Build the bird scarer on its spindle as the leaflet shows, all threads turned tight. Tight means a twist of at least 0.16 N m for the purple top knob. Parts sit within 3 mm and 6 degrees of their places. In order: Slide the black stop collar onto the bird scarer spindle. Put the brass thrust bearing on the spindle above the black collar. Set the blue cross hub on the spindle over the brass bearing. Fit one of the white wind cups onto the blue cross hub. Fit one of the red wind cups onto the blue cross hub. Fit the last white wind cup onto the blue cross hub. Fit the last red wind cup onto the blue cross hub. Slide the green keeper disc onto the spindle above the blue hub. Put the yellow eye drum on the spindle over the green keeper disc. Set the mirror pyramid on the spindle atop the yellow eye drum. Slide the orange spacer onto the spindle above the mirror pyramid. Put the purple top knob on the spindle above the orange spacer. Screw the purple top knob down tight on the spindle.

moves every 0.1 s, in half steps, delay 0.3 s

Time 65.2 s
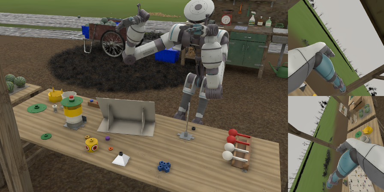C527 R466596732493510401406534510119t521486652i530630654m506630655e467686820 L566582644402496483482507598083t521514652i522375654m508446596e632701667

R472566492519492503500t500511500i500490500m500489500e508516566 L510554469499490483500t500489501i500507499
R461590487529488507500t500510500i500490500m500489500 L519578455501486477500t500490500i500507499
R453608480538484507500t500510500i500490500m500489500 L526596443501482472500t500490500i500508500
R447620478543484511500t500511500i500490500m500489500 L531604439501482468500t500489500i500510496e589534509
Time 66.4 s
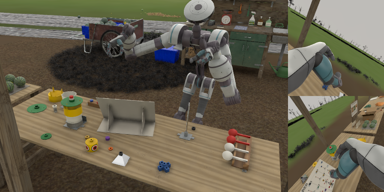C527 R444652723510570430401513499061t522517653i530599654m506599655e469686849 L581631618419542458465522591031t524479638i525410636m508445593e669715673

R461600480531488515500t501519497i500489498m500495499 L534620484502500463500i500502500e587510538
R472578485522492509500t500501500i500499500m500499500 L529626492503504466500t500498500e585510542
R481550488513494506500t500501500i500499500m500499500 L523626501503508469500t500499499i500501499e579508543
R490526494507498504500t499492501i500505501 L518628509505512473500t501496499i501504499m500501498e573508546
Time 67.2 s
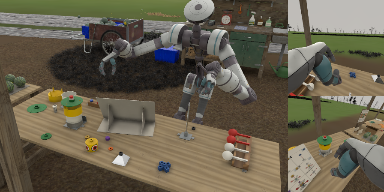C527 R430687718505593463401500486048t521525653i530592654m506593654e468686846 L595682612447575460480535592019t524470633i526415635m508446592e705721689

L503618552517516492500t500501500e544508549
L504616557519516493500e543506548
L505614560519516493500e541504547
L507614559519514493500e538502545
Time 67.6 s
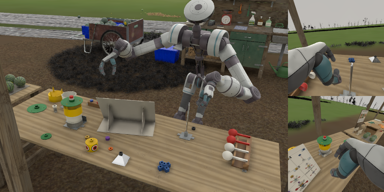C527 R430687718505593463401500486050t521523653i530593654m506593654e468686845 L596708620451583473494527596019t524470634i525414635m508446593e716723699

L509616560519514493500e534502543
L509616558519514493500e531502541
L507616556518512495500e526502538
L506606551515512495500
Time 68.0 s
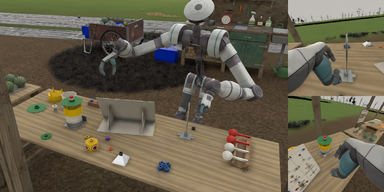C527 R430686718505593463401500486050t521523653i530593654m506593654e468686845 L597733633454588489506515599020t524470633i525414635m508446593e725724709

L505596544515510495500
L503570528509506496500
L503548514
L501526503
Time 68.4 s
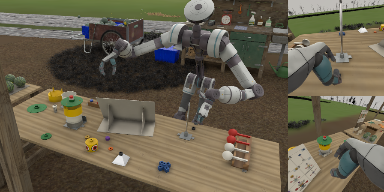C527 R430687718505593463401500487050t521523653i530593654m506593654e468686845 L598756645457590504515503599020t524470633i525414635m508446593e730724717

hold
hold
L500500500
hold
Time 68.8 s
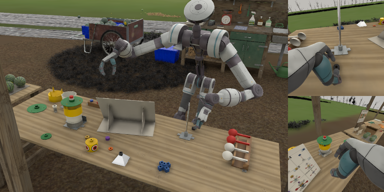C527 R430687718505593463401500487050t521523653i530593654m506593654e468686845 L599765647459591507517500599020t524470633i525414635m508446593e731726720

hold
L498504499
L496506500
L494510501
L494510501
L497512501
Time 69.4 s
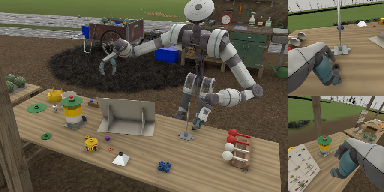C527 R430687718505593463401500487050t521523653i530593654m506593654e468686845 L599765647459591507517500599020t524470633i525414635m508446593e730726721

L498512499
L500512500
L500512500
L500510500
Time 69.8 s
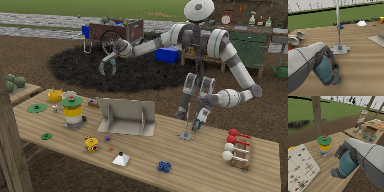C527 R430687718505593463401500487050t521523653i530593654m506593654e468686845 L598767647459591507517500599020t524470633i525414635m508446593e729727721

L500510500
L500512500
L500512500
L500510500
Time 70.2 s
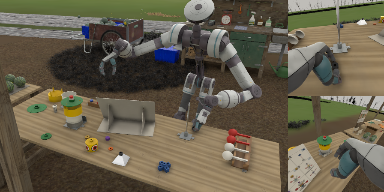C527 R430687718505593463401500487050t521523653i530593654m506593654e468686845 L598770647459591507517500599020t524470633i525414635m508446593e729728722

L500508500
L500500500
hold
Li499500501
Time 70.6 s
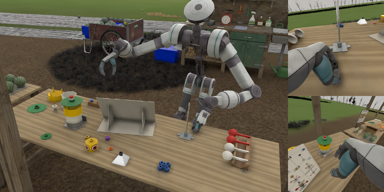C527 R430686718505593463401500487050t521523653i530593654m506593654e468686845 L598771647459591507517500599020t524470633i526414635m508446593e728729723

hold
hold
hold
Lt500499500i500501500
